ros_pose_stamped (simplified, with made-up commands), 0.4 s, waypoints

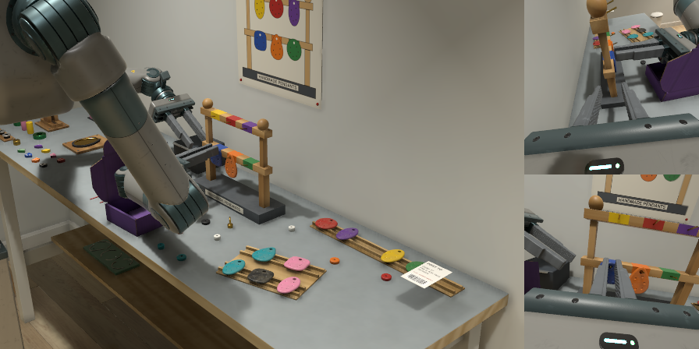R 547 117 140, 99 17 5, 16 -99 1, 14. L 564 231 127, 10 -86 -50, -99 -12 0, 42. Base. Camera -296 -1435 826, 50 77 -40, 83 -55 -2
right_pose: {position: {x: 0.5467, y: 0.1165, z: 0.1397}, orientation: {x: -0.687, y: -0.060, z: -0.722, w: 0.057}}
right_gripper: {position: 0.0136}
left_pose: {position: {x: 0.5644, y: 0.2315, z: 0.1266}, orientation: {x: 0.648, y: -0.575, z: 0.373, w: 0.333}}
left_gripper: {position: 0.0422}
base: {forward: 0.0000, left: 0.0000, turn_left: 0.000}

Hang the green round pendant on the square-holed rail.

right_pose: {position: {x: 0.5259, y: 0.1089, z: 0.1418}, orientation: {x: -0.687, y: -0.056, z: -0.721, w: 0.062}}
right_gripper: {position: 0.0137}
left_pose: {position: {x: 0.5645, y: 0.2316, z: 0.1266}, orientation: {x: 0.645, y: -0.578, z: 0.372, w: 0.334}}
base: {forward: 0.0001, left: 0.0001, turn_left: 0.000}
